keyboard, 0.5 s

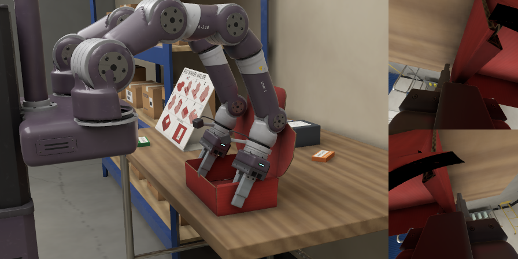R 88 457 1175, -43 88 -21, 35 -5 -93, 19. L 2 456 1411, -48 87 -11, 33 7 -94, 19. Base. Camera 494, -1 23 97, 100 3 0

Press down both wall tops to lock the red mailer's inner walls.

R> a1 f14 s2 x1 L> a1 f16 x1
